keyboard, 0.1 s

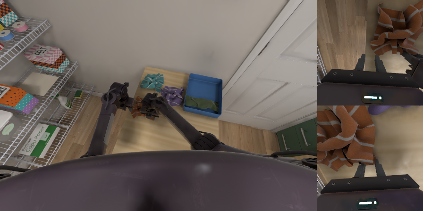R -48 774 341, 0 100 0, 97 0 -24, 28. L -198 721 374, 0 100 0, 97 0 -24, 29. Base. Camera 1553, 0 87 49, 100 0 0

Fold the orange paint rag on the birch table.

R> d1 f2 x1
